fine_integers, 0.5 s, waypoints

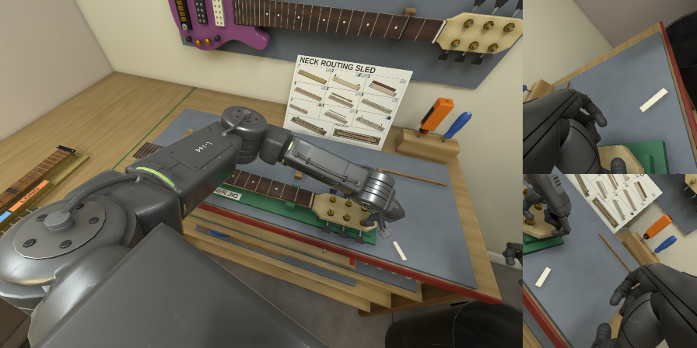R 461 -315 181, 0 0 -100, 88 48 0, 14, tips 14 21 90, 14 58 92, 6 37 62, -8 34 55, -18 33 50. L 496 -98 82, -1 0 -100, -70 71 1, 25, tips 13 -13 90, 13 -65 91, 6 -37 62, -8 -34 56, -17 -33 50. Base. Head 33 52. Camera 116 38 616, 51 34 -79, 55 -84 0
46106,-31518,18144,-16057,-26991,-75,1367,1384,2111,9018,1431,5772,9163,566,3703,6185,-845,3367,5514,-1819,3250,4993,49550,-9793,8179,11943,-29013,-105,2544,1293,-1296,9033,1321,-6547,9128,551,-3653,6248,-841,-3399,5579,-1735,-3302,5030,0,0,0,5826,9092

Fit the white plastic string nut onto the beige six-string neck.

46071,-32080,18257,-16167,-26894,8,1390,1395,2115,9011,1504,5785,9189,567,3709,6161,-874,3408,5465,-1796,3252,5001,50785,-17390,3855,11848,-29072,0,2553,1287,-1268,9034,1291,-6543,9123,552,-3650,6179,-847,-3403,5592,-1777,-3311,5039,-1,-1,-3,5816,9087
